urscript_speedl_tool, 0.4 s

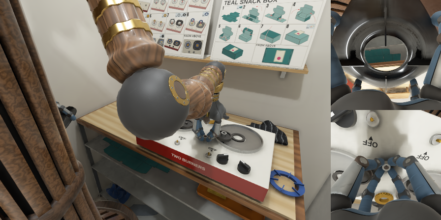R 173 446 594, 0 100 0, -45 -1 90, 20, tips 0 -19 179, 20 0 179, 0 21 179, -19 0 179. L -561 417 665, 12 98 13, -99 12 -5, 195, tips 0 126 167, 127 0 167, 0 -127 167, -127 0 167. Base. Camera 1362, -1 47 88, 100 1 0

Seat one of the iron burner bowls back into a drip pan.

speedl(in_tool([0.000, 0.000, 0.000, 0.00, 0.00, 0.00]), a=5) # right
rq_move(253) # right
set_thumb([0.000, 0.012, -0.008]) # right
set_index([-0.018, 0.000, -0.011]) # right
set_middle([0.000, -0.017, -0.010]) # right
set_ring([0.016, 0.000, -0.011]) # right
speedl(in_tool([0.000, 0.000, 0.000, 0.00, 0.00, 0.00]), a=5) # left
rq_move(0) # left
set_thumb([0.000, 0.000, 0.000]) # left
set_index([0.000, 0.000, 0.000]) # left
set_middle([0.000, 0.000, 0.000]) # left
set_ring([0.002, 0.000, 0.000]) # left
set_base([0.000, 0.000, 0.000])
